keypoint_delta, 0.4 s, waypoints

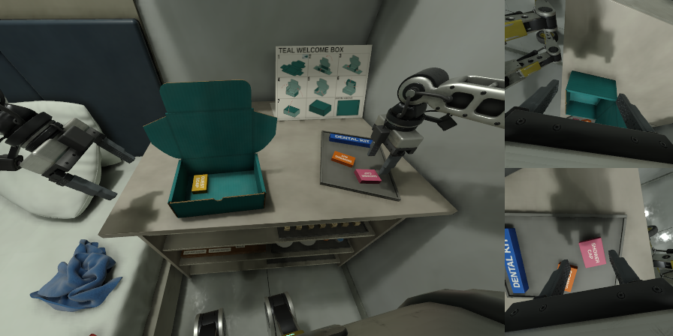R 369 339 359, 10 99 0, -5 0 -100, 67. L -300 282 254, 50 87 7, -14 0 99, 100. Base. Head -11 46. Camera 415, 0 72 70, 100 0 0

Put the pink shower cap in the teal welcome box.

R499548494499501495500501504 L500500500 B500500500 E500500
